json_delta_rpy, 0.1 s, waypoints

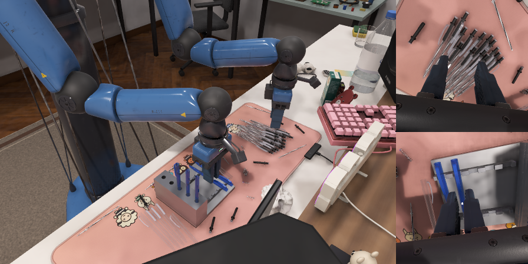R 484 15 793, 0 0 -100, 0 -100 0, 12. L 509 299 826, 0 0 -100, 50 -87 0, 40. Base. Camera 792 -404 1375, -50 58 -64, 76 65 1

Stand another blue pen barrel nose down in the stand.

{"right": {"position": {"x": 0.2, "y": 0.0, "z": -11.1}, "rotation": {"roll": -0.5, "pitch": 0.1, "yaw": -0.1}}, "left": {"position": {"x": -0.1, "y": 0.0, "z": 0.1}, "rotation": {"roll": 0.0, "pitch": 0.0, "yaw": 0.1}}, "base": {"forward": 0.4, "left": 0.3, "turn_left": 0.0}}
